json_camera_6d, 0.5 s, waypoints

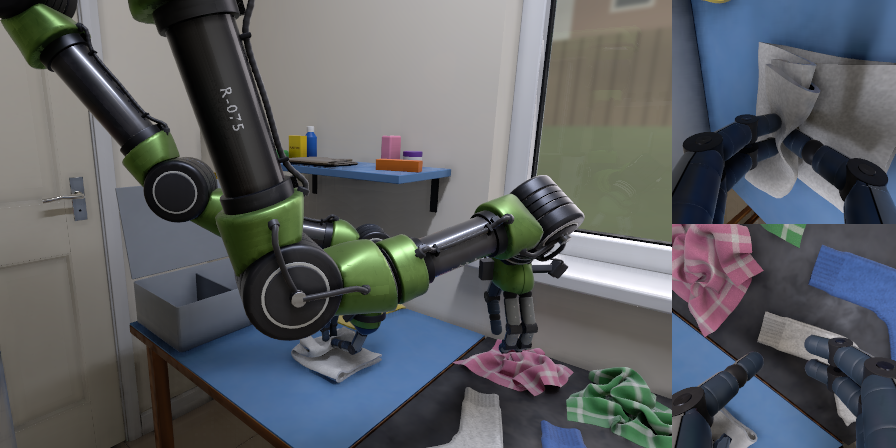R 272 179 679, 4 96 29, 7 28 -96, 35, tips 0 -26 146, 12 26 147, -12 25 147. L -5 238 869, -48 64 60, 52 75 -40, 1, tips 0 8 142, 12 -11 145, -12 -10 145. Base. Camera 467, 1 -98 -22
{"right": {"position": [0.272, 0.179, 0.679], "rotation": [0.996, -0.062, 0.060, 0.075, 0.283, -0.956], "gripper": 0.035, "thumb": [0.000, -0.026, 0.146], "index": [0.012, 0.026, 0.147], "middle": [-0.012, 0.025, 0.147]}, "left": {"position": [-0.005, 0.238, 0.869], "rotation": [0.704, -0.123, 0.699, 0.524, 0.754, -0.395], "gripper": 0.001, "thumb": [0.000, 0.008, 0.142], "index": [0.012, -0.011, 0.145], "middle": [-0.012, -0.010, 0.145]}, "base": [0.000, 0.000, 0.000]}

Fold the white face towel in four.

{"right": {"position": [0.272, 0.179, 0.679], "rotation": [0.996, -0.062, 0.060, 0.075, 0.283, -0.956], "gripper": 0.035, "thumb": [0.000, -0.027, 0.146], "index": [0.012, 0.026, 0.147], "middle": [-0.012, 0.025, 0.147]}, "left": {"position": [0.000, 0.240, 0.864], "rotation": [0.704, -0.143, 0.696, 0.534, 0.752, -0.386], "gripper": 0.039, "thumb": [0.000, 0.030, 0.146], "index": [0.012, -0.029, 0.147], "middle": [-0.012, -0.028, 0.147]}, "base": [0.000, 0.000, 0.000]}
